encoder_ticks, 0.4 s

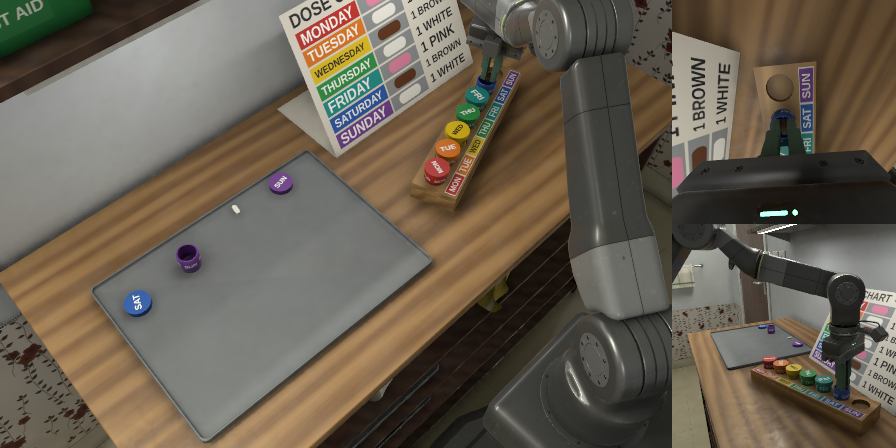R joints 30 59 48 0 73 -140, 614 -394 921, 0 0 -100, -94 -34 0, 9. Torso joints 451. Base. Camera 45 540 1856, 44 -39 -81, -68 -74 -2
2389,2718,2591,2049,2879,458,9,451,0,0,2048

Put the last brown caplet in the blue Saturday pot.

2387,2717,2592,2049,2879,459,19,451,0,0,2048
